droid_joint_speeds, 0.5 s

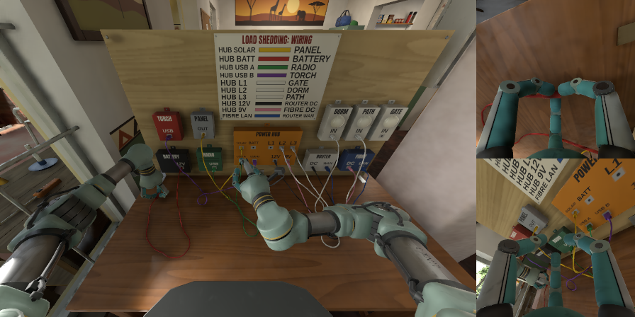R joints 64 29 -87 132 7 -100 -77, 543 -16 258, 95 31 0, 5 -16 -99, 32, tips 0 -24 146, 21 12 147, -20 12 146. L joints 66 37 -60 56 102 -111 -117, 611 373 26, 0 0 -100, 98 21 1, 10, tips 0 13 131, 10 -4 130, -13 -7 132. Torso joints 357. Base. Head 0 36. Camera 115 1 607, 81 0 -59, 0 -100 0

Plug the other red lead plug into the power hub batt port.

[0.00, 0.00, 0.00, 0.00, 0.00, 0.00, 0.00, 0.77, 0.000, 0.000, 0.000, 0.000, 0.000, 0.000, 0.000, 0.000, 0.000, 0.35, 0.21, -0.30, 0.69, 0.57, -0.34, 1.23, 1.00, 0.000, 0.000, 0.000, -0.001, -0.002, 0.001, 0.000, 0.000, 0.000, 0.001, 0.000, 0.000, 0.000, 0.00, 0.00]
